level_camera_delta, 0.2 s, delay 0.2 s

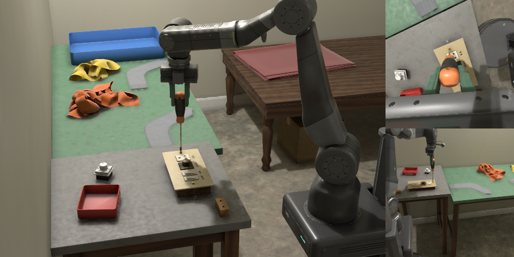R -47 740 1633, 0 100 -1, 100 0 -8, 31. Base. Camera 960, 0 45 89, 100 1 0

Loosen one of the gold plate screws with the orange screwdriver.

R500504499500568500491 B500500500
